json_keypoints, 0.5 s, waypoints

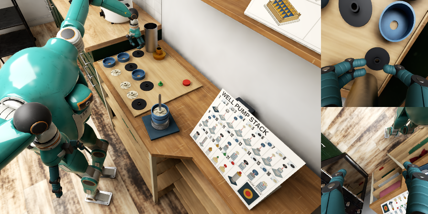R 254 -360 1135, 0 -1 -100, 0 100 -1, 126, tips 0 -75 146, 12 74 147, -12 74 147. L 252 673 880, 2 0 -100, -84 54 -1, 33, tips 0 26 130, 12 -24 130, -12 -25 131. Base. Camera 557 -613 1730, -7 66 -75, 99 10 -1
{"right": {"points": [253.5, -359.0, 1255.2, 253.5, -432.7, 1135.6, 253.9, -286.6, 1134.8], "thumb": [0.0, -74.9, 145.6], "index": [11.5, 73.6, 146.7], "middle": [-11.5, 73.6, 146.7]}, "left": {"points": [250.3, 673.3, 1000.2, 229.8, 687.6, 879.8, 274.6, 658.6, 880.6], "thumb": [0.0, 25.9, 129.9], "index": [11.5, -24.4, 130.4], "middle": [-11.5, -24.7, 130.6]}, "base": [0.0, 0.0, 0.000]}

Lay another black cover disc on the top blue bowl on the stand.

{"right": {"points": [253.8, -358.9, 1255.1, 253.7, -432.7, 1135.5, 254.1, -286.6, 1134.6]}, "left": {"points": [253.0, 692.1, 933.2, 231.1, 706.1, 813.0, 276.9, 678.5, 813.3], "thumb": [0.0, 26.0, 129.8], "index": [11.5, -24.5, 130.3], "middle": [-11.5, -24.8, 130.5]}, "base": [-0.1, 0.1, 0.000]}
